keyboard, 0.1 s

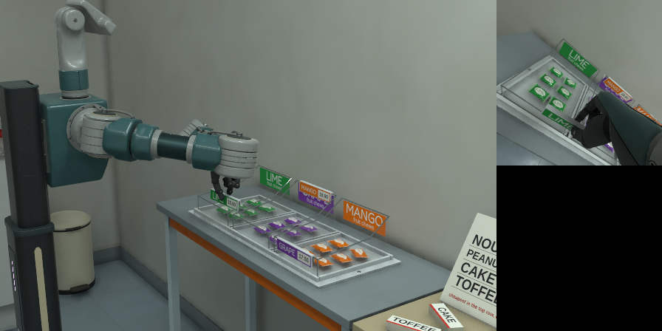R -76 609 1917, 0 100 0, 84 0 54, 0, tips 15 35 124, 16 56 126, 7 44 69, -10 41 61, -21 40 56. Base. Camera 713, 0 26 97, 100 1 0

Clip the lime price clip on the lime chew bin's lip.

> a12 f2 w17
